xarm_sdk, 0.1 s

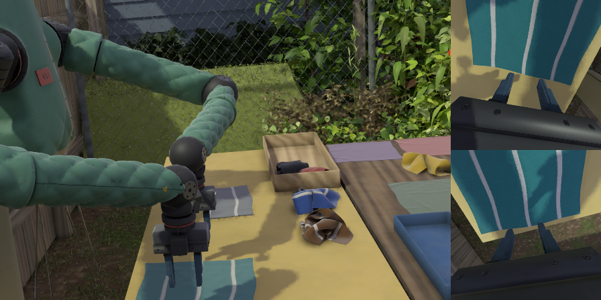R 530 -440 80, 0 0 -100, 100 0 0, 46. L 531 -212 80, 0 0 -100, -100 0 0, 46. Base. Camera 711 -1589 679, -6 96 -27, 100 4 -8
right.set_servo_cartesian([529.5, -440.3, 79.9, -180.0, -0.3, 89.7])
right.set_gripper_position(352)
left.set_servo_cartesian([530.6, -211.8, 79.6, -179.8, 0.1, -90.0])
left.set_gripper_position(352)
base.move(0.0, 0.0, 0.0)

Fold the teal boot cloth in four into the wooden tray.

right.set_servo_cartesian([529.6, -440.0, 70.8, -179.9, -0.3, 89.7])
left.set_servo_cartesian([530.5, -212.5, 71.3, -179.8, 0.2, -90.0])
